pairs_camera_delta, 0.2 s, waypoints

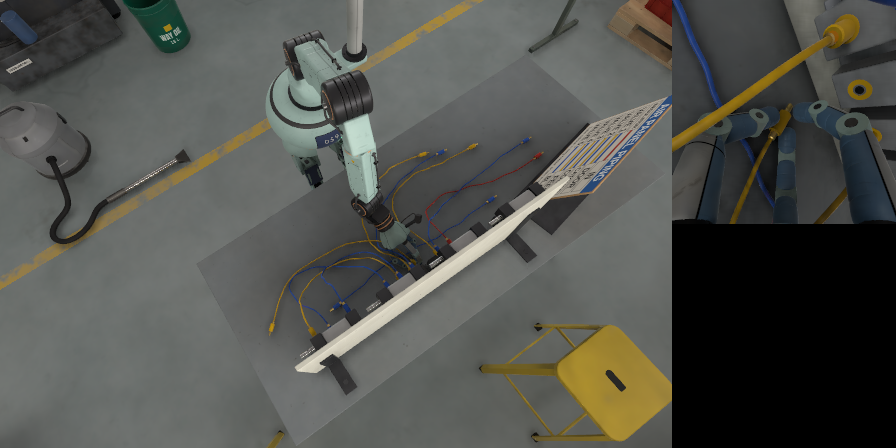R 247 116 1244, 62 73 28, -45 63 -64, 16, tips 0 -13 144, 16 9 147, -13 11 146. Base. Camera 2083, -8 -36 -93

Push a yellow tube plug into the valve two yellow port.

position x=+0 y=+4 z=+8 rotation rx=+0.3 ry=-0.3 rz=+0.2 grip=-6 thumb thumb_x=+0 thumb_y=-3 thumb_z=+2 index index_x=-3 index_y=-2 index_z=-1 middle middle_x=+0 middle_y=-4 middle_z=+0 | base forward=+0 left=+0 turn_left=+0.0
